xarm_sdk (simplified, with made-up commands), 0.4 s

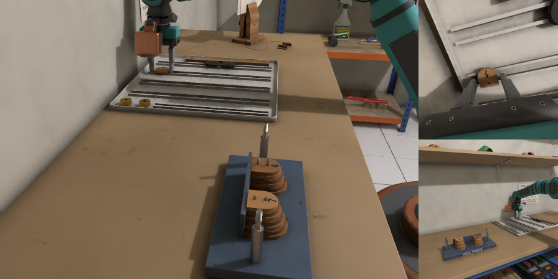R 945 -153 826, 0 0 -100, -100 -3 0, 50. Camera 589 957 1213, 16 -86 -48, -98 -18 1
arm.set_servo_cartesian([945.2, -153.4, 826.4, -179.9, 0.1, -88.4])
arm.set_gripper_position(388)

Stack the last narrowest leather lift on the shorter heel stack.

arm.set_servo_cartesian([945.1, -153.6, 837.5, -180.0, 0.1, -88.5])
arm.set_gripper_position(250)
